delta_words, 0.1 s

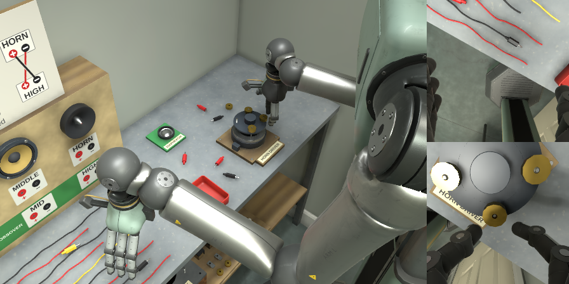R 189 890 974, -1 100 1, -8 -1 100, 33, tips 0 -27 145, 23 101 131, 0 23 147, -23 102 130. L -157 798 475, 0 100 0, 25 0 97, 126, tips 0 76 145, 23 -74 147, 0 -74 147, -23 -74 147. Base. Camera 1001, 1 72 69, 100 -1 0

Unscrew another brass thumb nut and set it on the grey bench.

R left 19 down 2 near 4 tipaway 0 close 2t500502500i500503497m500501499r500502499 L left 2 down 1 away 2 tipaway 0 B500500500
